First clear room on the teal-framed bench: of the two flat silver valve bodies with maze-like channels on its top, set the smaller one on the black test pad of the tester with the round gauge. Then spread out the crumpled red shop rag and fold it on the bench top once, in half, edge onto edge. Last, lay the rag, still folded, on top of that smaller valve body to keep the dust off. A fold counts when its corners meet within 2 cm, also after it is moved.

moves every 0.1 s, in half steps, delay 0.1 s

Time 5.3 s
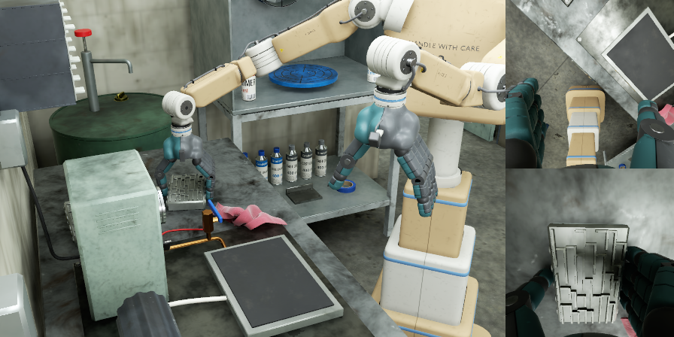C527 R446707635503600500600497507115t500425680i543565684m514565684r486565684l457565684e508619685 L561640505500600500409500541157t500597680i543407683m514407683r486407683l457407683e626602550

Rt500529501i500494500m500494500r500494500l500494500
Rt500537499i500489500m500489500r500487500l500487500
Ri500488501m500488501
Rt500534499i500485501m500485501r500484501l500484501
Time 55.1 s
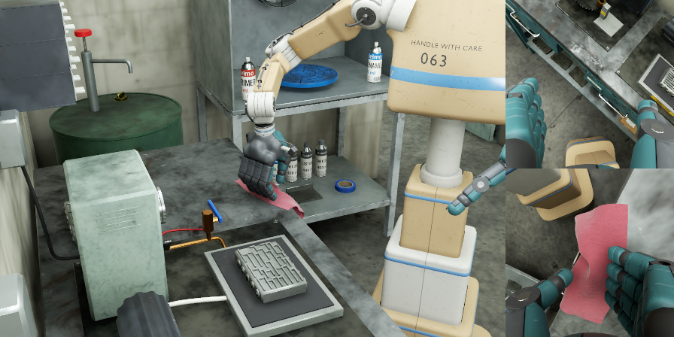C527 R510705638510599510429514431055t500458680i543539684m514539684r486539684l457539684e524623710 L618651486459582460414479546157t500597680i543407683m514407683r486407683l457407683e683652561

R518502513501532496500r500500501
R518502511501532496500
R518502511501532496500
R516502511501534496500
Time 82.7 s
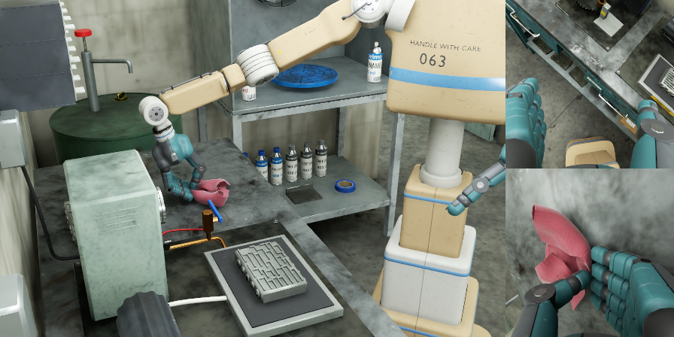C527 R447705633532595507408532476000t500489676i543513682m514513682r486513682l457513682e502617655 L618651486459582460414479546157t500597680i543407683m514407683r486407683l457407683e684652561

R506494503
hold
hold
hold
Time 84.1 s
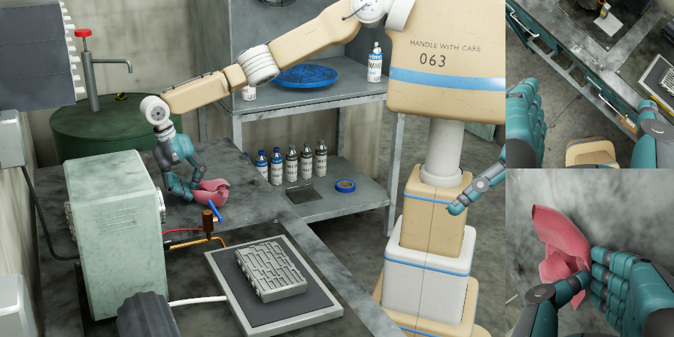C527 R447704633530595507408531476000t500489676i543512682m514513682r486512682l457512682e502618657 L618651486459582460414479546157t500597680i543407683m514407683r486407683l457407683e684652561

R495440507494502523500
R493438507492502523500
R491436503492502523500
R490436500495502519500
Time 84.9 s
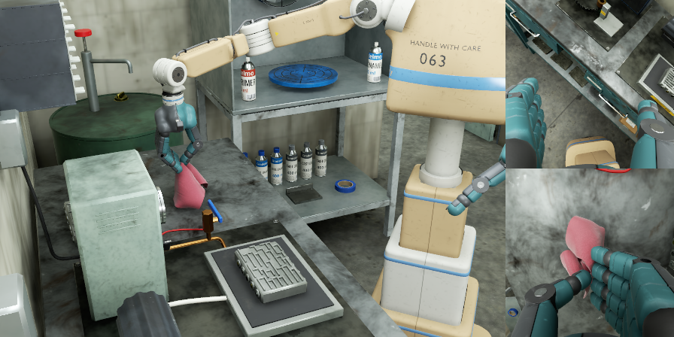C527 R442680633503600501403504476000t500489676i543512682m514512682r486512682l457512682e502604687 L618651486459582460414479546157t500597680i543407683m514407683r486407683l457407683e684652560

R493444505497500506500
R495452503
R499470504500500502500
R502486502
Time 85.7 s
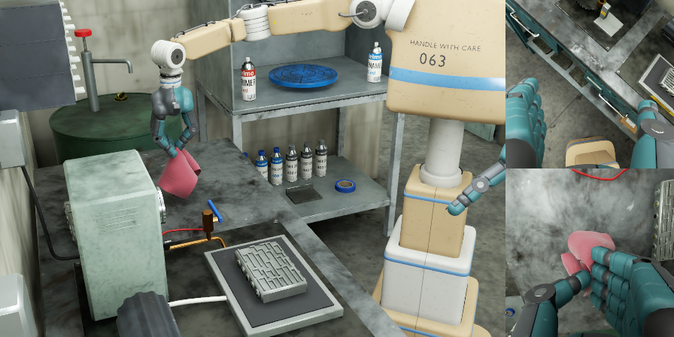C527 R440670633500600500403500476000t500489676i543512682m514512682r486512682l457512682e500593690 L618651486459582460414479546157t500597680i543407683m514407683r486407683l457407683e684652560

hold
R501496504
hold
hold
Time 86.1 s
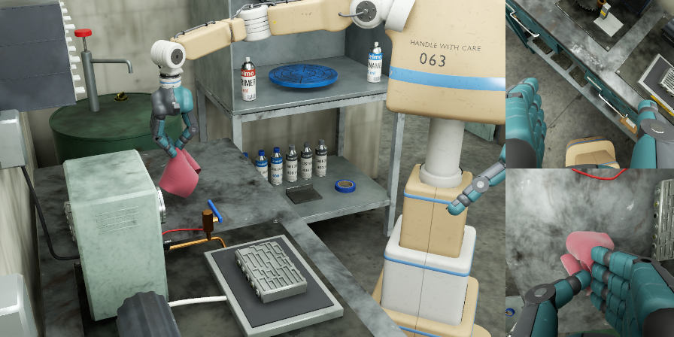C527 R439670634500600500403500476000t500489676i543512682m514512682r486512682l457512682e500594690 L618651486459582460414479546157t500597680i543407683m514407683r486407683l457407683e684652560

hold
hold
hold
hold
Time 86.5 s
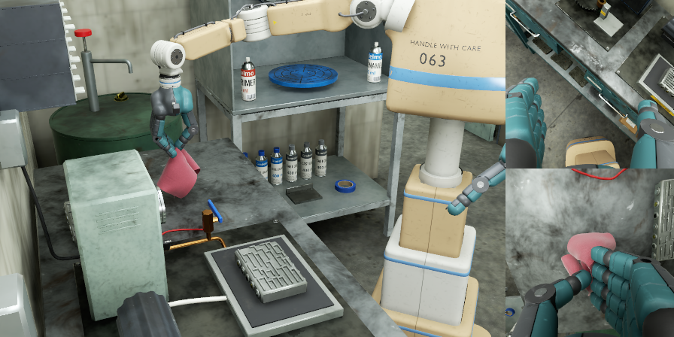C527 R439670634500600500403500476000t500489676i543512682m514512682r486512682l457512682e500594690 L618651486459582460414479546157t500597680i543407683m514407683r486407683l457407683e684652560

hold
hold
hold
R510510504
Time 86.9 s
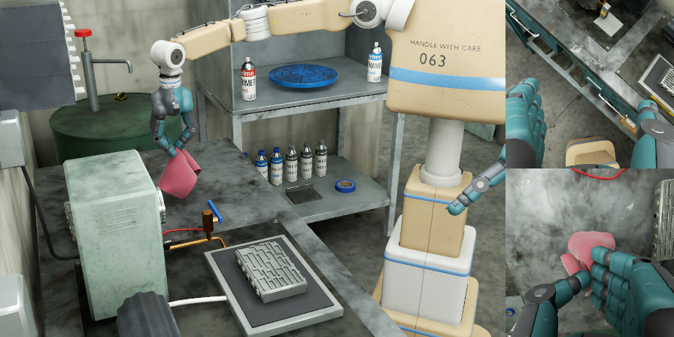C527 R439670634500600500403500476000t500489676i543512682m514512682r486512682l457512682e500594690 L618651486459582460414479546157t500597680i543407683m514407683r486407683l457407683e684652560

R517528505
R523536506
R523534506
R523532508
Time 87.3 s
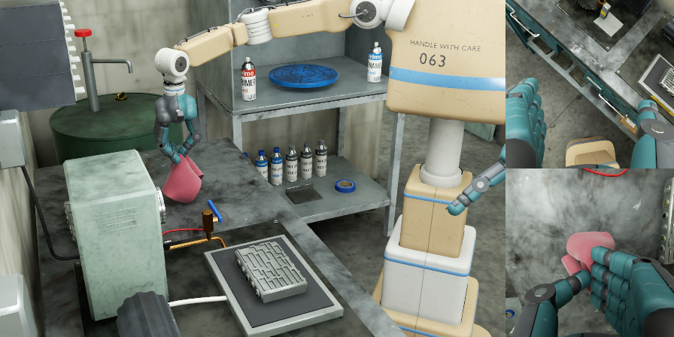C527 R442676634500600500403500476000t500489676i543512682m514512682r486512682l457512682e501596691 L618651486459582460414479546157t500597680i543407683m514407683r486407683l457407683e684652560

R525528508
R527528509
R527526509
R525526508
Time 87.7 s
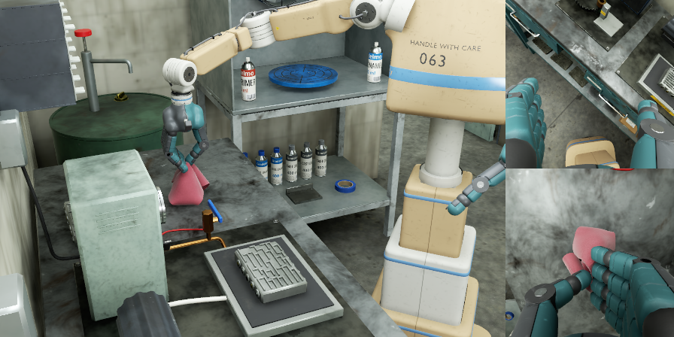C527 R447684636500600500403500476000t500489676i543512682m514512682r486512682l457512682e503599694 L618651486459582460414479546157t500597680i543407683m514407683r486407683l457407683e684652560

R525524506
R525526506
R523522506
R515510507
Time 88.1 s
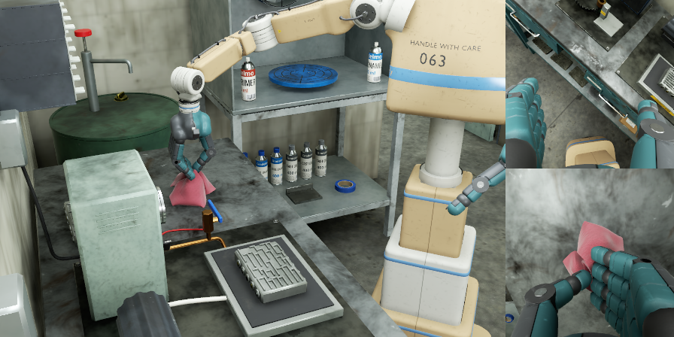C527 R451690637500600500403500476000t500489676i543512682m514512682r486512682l457512682e505602696 L618651486459582460414479546157t500597680i543407683m514407683r486407683l457407683e684652560

hold
hold
R504496501
R504496501
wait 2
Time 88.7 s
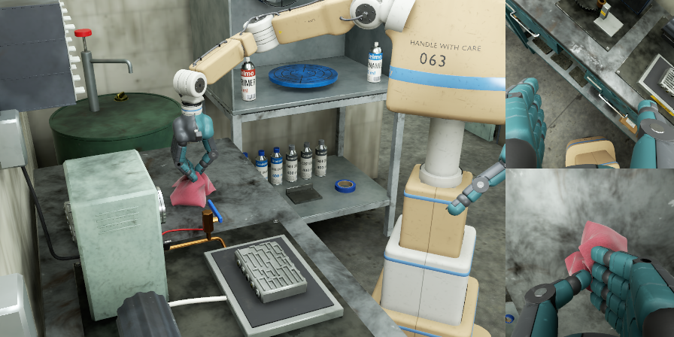C527 R453691637500600500403500476000t500489676i543512682m514512682r486512682l457512682e506603697 L618651486459582460414479546157t500597680i543407683m514407683r486407683l457407683e684652560

R519504505
R535516510
R544522514
R544520514
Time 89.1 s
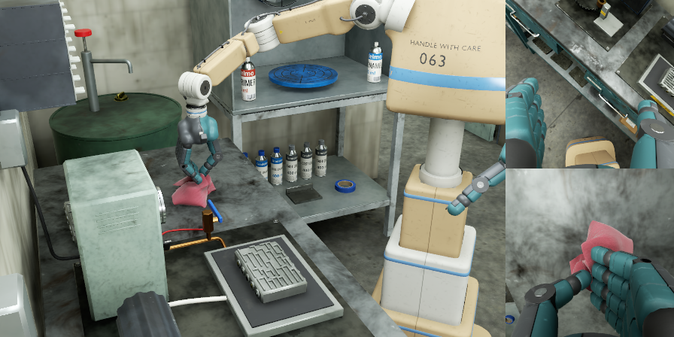C527 R457694638500600500403500476000t500489676i543512682m514512682r486512682l457512682e507603699 L618651486459582460414479546157t500597680i543407683m514407683r486407683l457407683e684652560

R544520514
R544520514
R545518512
R545514512
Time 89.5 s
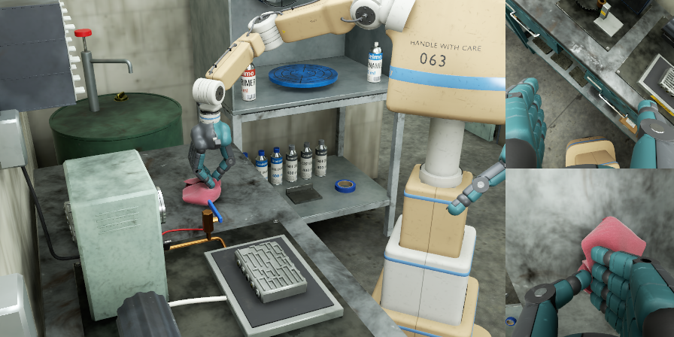C527 R466699640500600500403500476000t500489676i543512682m514512682r486512682l457512682e510604704 L619651486459582460414479546157t500597680i543407683m514407683r486407683l457407683e684652560

R547514512
R548512514
R545510512
R537508510
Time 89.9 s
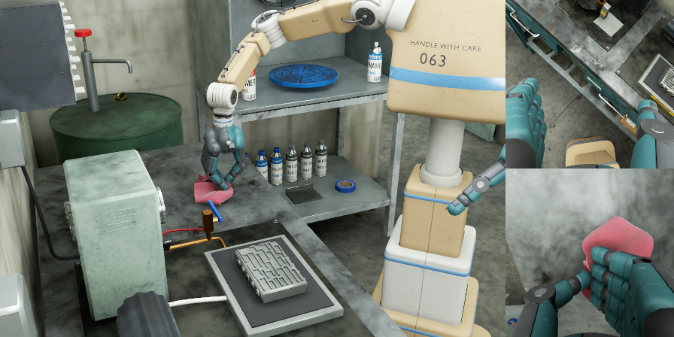C527 R476703643500600500403500476000t500489676i543512682m514512682r486512682l457512682e513604709 L618651486459582460414479546157t500597680i543407683m514407683r486407683l457407683e684652560

R521504508
hold
hold
hold
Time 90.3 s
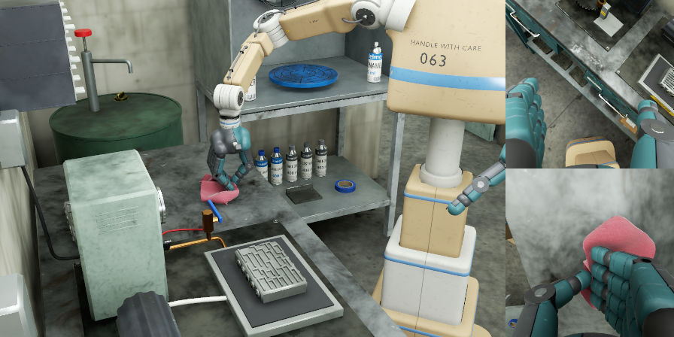C527 R479704644500600500403500476000t500489676i543512682m514512682r486512682l457512682e514604711 L618651486459582460414479546157t500597680i543407683m514407683r486407683l457407683e684652560

R504496501
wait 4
Rt500513494i500495498m500495498r500495498l500495498
Rt500499500i500504500m500504500r500504500l500504500
Rt500485504i500512502m500512502r500512502l500512502
Rt500481504i500513502m500513502r500513502l500513502
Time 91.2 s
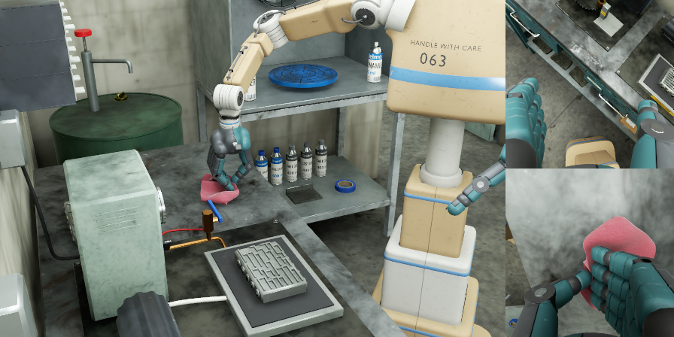C527 R479704644500600500403500476000t500489676i543514682m514514682r486514682l457514682e514604711 L618651486459582460414479546157t500597680i543407683m514407683r486407683l457407683e684652560

Rt500482504m500511502r500511502
Rt500489502m500505501r500505501
Rm500502500r500502500
hold
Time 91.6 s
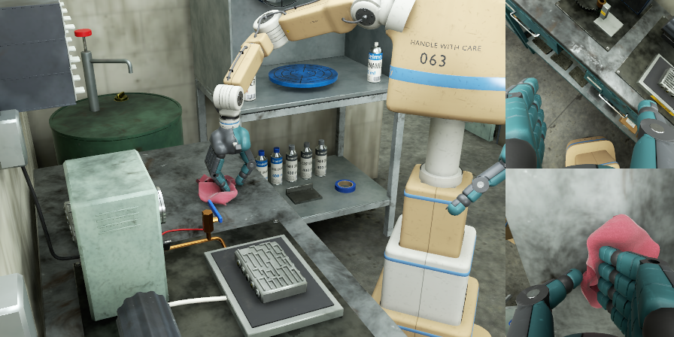C527 R479704644500600500403500476027t500472680i543526684m514526684r486526684l457526684e514604711 L618651486459582460414479546157t500597680i543407683m514407683r486407683l457407683e684652560

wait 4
R502496500
R500496500
hold
hold
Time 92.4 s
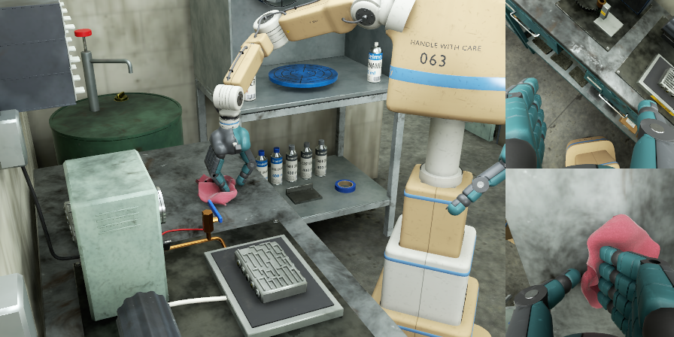C527 R479704643500600500403500476029t500471680i543526684m514526684r486526684l457526684e514604711 L618651486459582460414479546157t500597680i543407683m514407683r486407683l457407683e684652560

hold
R502476502499500494500t500495500i500505500m500505500r500505500l500505500
R502456502498500488500t500497500i500503500m500503500r500503500l500503500
R500446500498500486500t500493500i500507500m500507500r500507500l500507500
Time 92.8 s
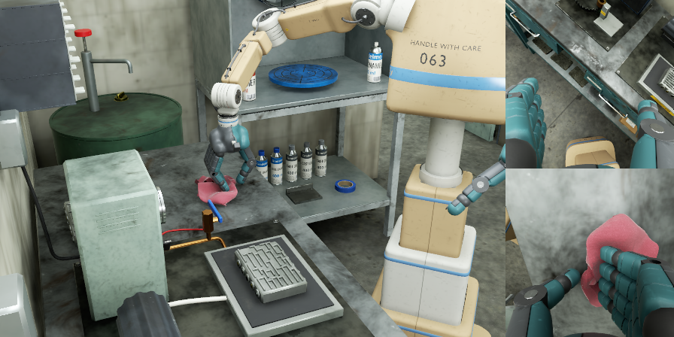C527 R479700643505600499403504476034t500469680i543529684m514529684r486529684l457529684e512599710 L618651486459582460414479546157t500597680i543407683m514407683r486407683l457407683e684652560

R500446498497500481500
R499448496496500477500
R497452493494500473500
R499460492494500473500
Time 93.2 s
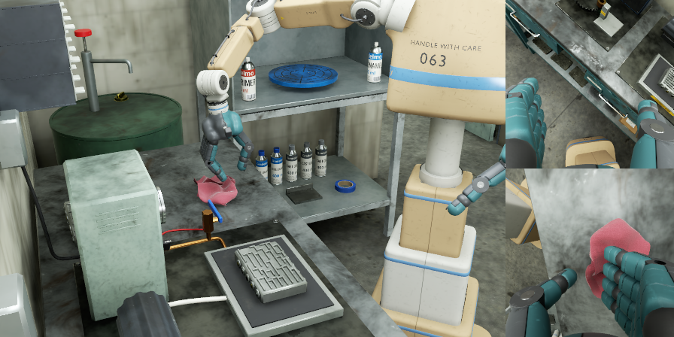C527 R479691642518598497404517476043t500464680i543533684m514533684r486533684l457533684e508590707 L618651486459582460414479546157t500597680i543407683m514407683r486407683l457407683e684652560

R501470492497500479500
R505482497498500488500
hold
hold
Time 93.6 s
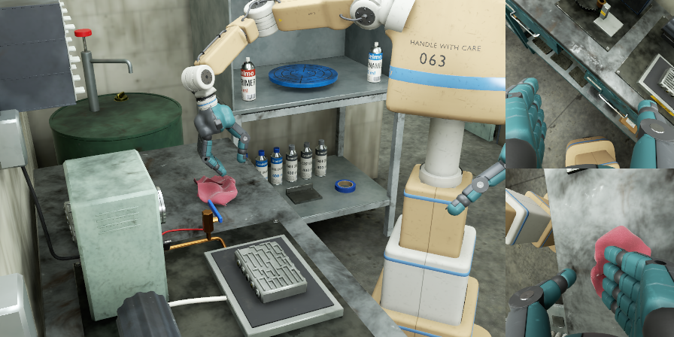C527 R478687641531595495408529475044t500464680i543534684m514534684r486534684l457534684e507592704 L618651486459582460414479546157t500597680i543407683m514407683r486407683l457407683e684652560

hold
R502496502
R502496502
R500496498499492504500t500501500i500499500m500499500r500499500l500499500
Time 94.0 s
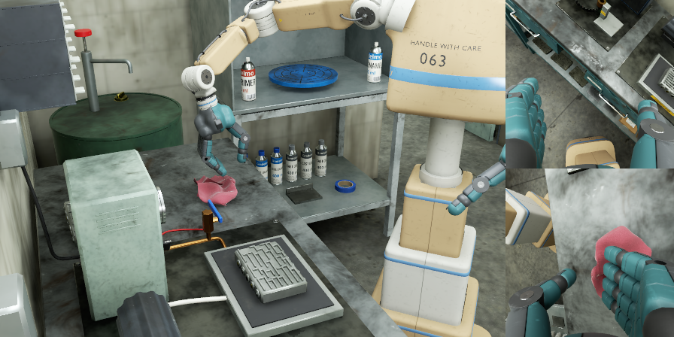C527 R478687641531595495408529475044t500464680i543534684m514534684r486534684l457534684e507592704 L619651486459582460414479546157t500597680i543407683m514407683r486407683l457407683e684652560

R496500489497478506500t500507498i500497499m500497499r500497499l500497499
R491502480495462507500t500502500i500497500m500497500r500497500l500497500
R489504472492450511500t500506499
R487504467490444512500t500512497i500495499m500495499r500495499l500495499
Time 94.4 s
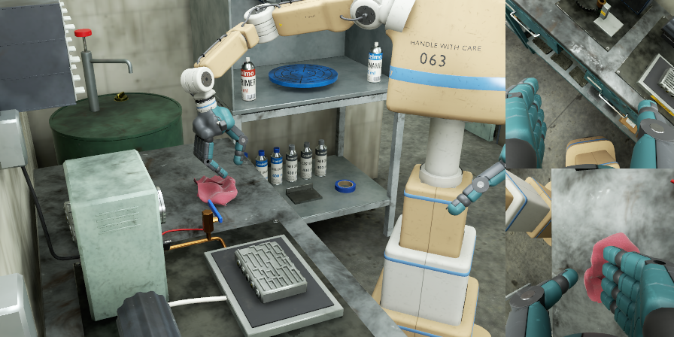C527 R476688638528596498413524456039t500466680i543531683m514531683r486531683l457531683e506597702 L618651486459582460414479546157t500597680i543407683m514407683r486407683l457407683e684652560

R485504467488442512500t500502500i500499500m500499500r500499500l500499500
R485504469490442512500t500497501
R485504467490442512500
R487504467490442512500
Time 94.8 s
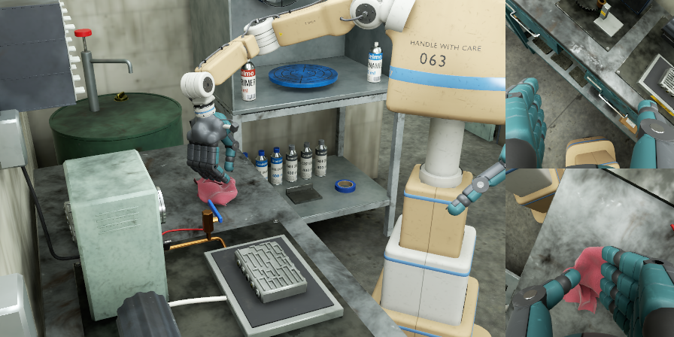C527 R472690630520598500439513422034t500470679i543530683m514530683r486530683l457530683e506605697 L618651486459582460414479546157t500597680i543407683m514407683r486407683l457407683e684652560

R487506469487442514500
R490508474490444512500
R493508483492450511500
R494518485496464512500
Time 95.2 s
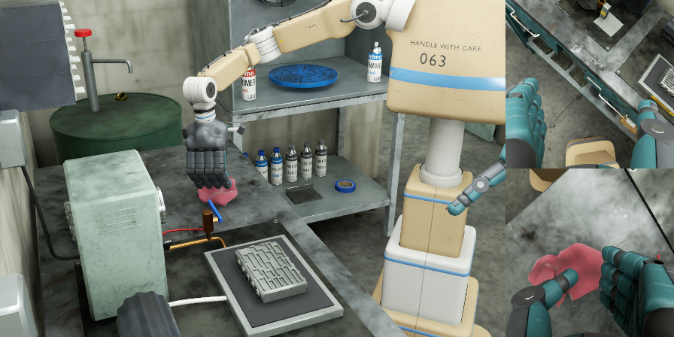C527 R469692624512599499477502403037t500467680i543530683m514530683r486530683l457530683e507612692 L618651486459582460414479546157t500597680i543407683m514407683r486407683l457407683e684652561

R496532487504484513500
R500540490510496514500
R503540494512500514500
R504528499509500510500
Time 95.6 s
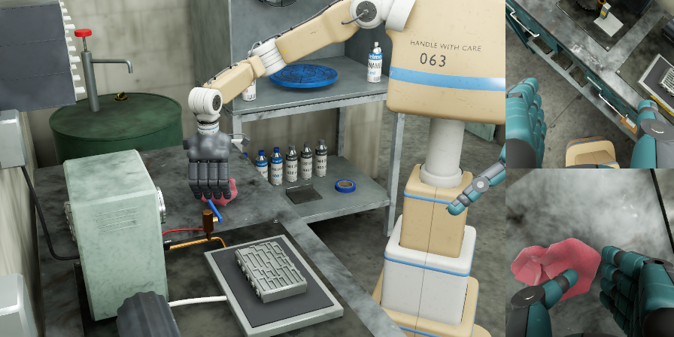C527 R467700621503600504489504401037t500467680i543530683m514530683r486530683l457530683e510621688 L618651486459582460414479546157t500597680i543407683m514407683r486407683l457407683e684652561

hold
R504498503
hold
hold
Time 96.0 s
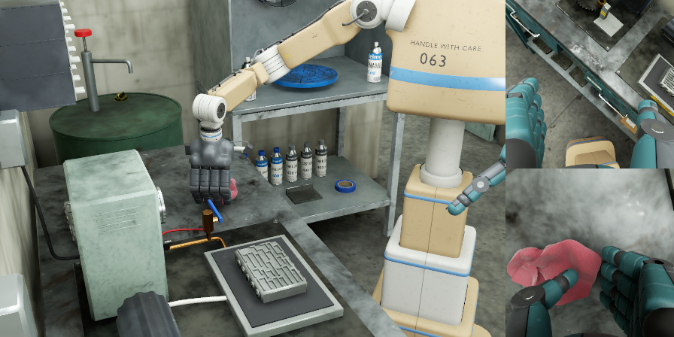C527 R468703621500600507488507401037t500467680i543530683m514530683r486530683l457530683e512625686 L618651486459582460414479546157t500597680i543407683m514407683r486407683l457407683e684652561

hold
R502502500
R502506500
R504508503500502500500
R504508503
